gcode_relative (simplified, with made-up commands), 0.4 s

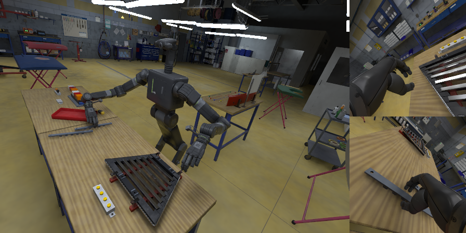R 430 -303 876, 1 13 -99, 10 99 13, 35, tips 15 22 124, 24 72 125, 6 72 125, -10 40 66, -21 39 60. L 332 565 1043, 36 9 -93, -90 -24 -37, 23, tips 16 -28 125, 24 -65 126, 6 -65 125, -10 -40 66, -22 -39 60. Base. Camera 852 894 1587, -68 -60 -43, -70 69 15

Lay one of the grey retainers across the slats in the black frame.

T1 G91 G1 X-0.4 Y0.7 Z-2.7 A0.0 B0.0 C0.0 S33.9
T1 M100 (thumb) 0.3 2.5 -0.1
T1 M100 (index) -1.0 -1.1 0.0
T2 G91 G1 X0.0 Y0.0 Z0.0 A0.0 B0.0 C0.0 S22.7
